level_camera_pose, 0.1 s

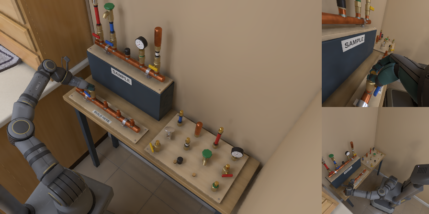R -296 976 884, 35 83 44, 82 -4 -58, 6, tips 17 29 104, 19 46 104, 8 49 103. Base. Camera 1105, 3 78 62, 100 -4 0
R426744471535583544582496442006t500500500i500500500m500500500 B500500500

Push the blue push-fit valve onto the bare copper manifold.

R426743471535583544582497442000t503540474i497475485m496486493
